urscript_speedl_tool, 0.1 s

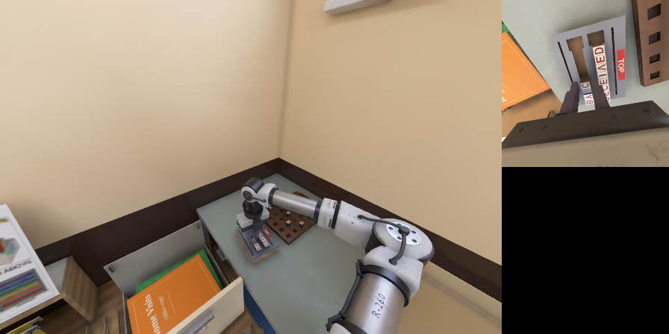R 8 556 437, 0 100 0, 88 0 47, 24. Base. Camera 1425, 0 49 87, 100 0 0

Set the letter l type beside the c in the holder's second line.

speedl(in_tool([0.063, 0.136, -0.044, 0.00, 0.01, -0.05]), a=5)
rq_move(181)
set_base([0.000, 0.000, 0.00])
